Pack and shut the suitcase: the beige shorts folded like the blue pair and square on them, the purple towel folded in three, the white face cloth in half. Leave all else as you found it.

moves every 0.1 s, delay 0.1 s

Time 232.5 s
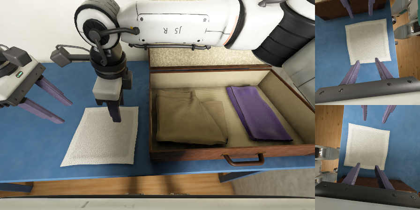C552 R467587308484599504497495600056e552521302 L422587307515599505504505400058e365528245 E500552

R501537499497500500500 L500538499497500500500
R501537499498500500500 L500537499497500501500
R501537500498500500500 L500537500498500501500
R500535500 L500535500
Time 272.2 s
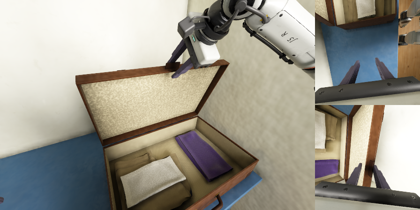C530 R513527363466565568471424558043e600522308 L413583273492597525549525417060e371524199 E476530

R498500504 B495500500
R497500505 B494500500
R497500507 B493500500
R497500508 B492500500
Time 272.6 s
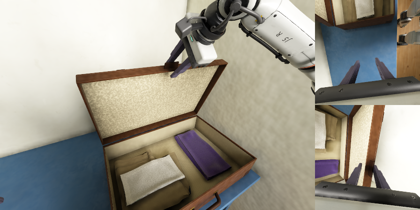C530 R511527366466565568471424558043e598522309 L413583273492597525549525417060e371524199 E476530

R497500508 B491500500
R496500509 B490500500
R495500510 B489500500
R495500511 B488500500
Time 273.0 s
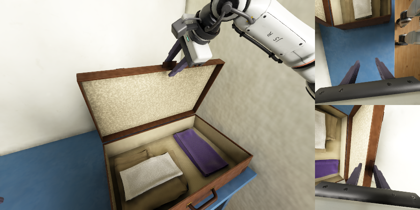C530 R510527370466565568471424558043e596521310 L413583273492597525549525417060e371524199 E476530

R495500511 B487500500
R495500512e495496502 B486500500
R494499513 B486500500
R494499513 B485500500
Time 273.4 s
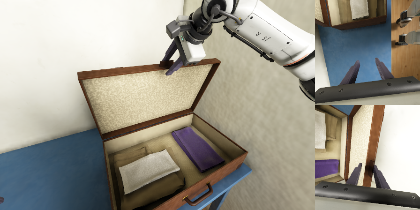C530 R507528376466565568471424558043e593520312 L413583273492597525549525417060e371524199 E476530

R494501514 B485500500
R494500514 B484500500
R494499514 B484500500
R493499514 B484500500
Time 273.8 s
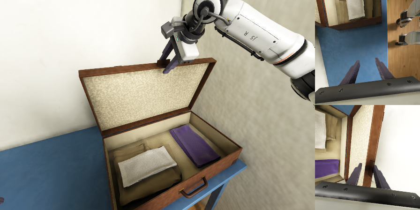C530 R504528382466565568471424558043e589520314 L413584273492597525549525417060e371524199 E476530

R493500515 B484500500
R493501515 B483500500
R493500515 B483500500
R493499514 B484500500
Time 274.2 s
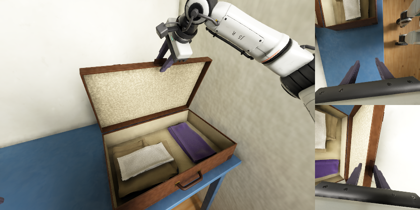C530 R501528389466565568471424558043e584520316 L413584273492597525549525417060e371524199 E476530

R494500514 B484500500
R494501515 B484500500
R494500514 B484500500
R493500513 B485500500
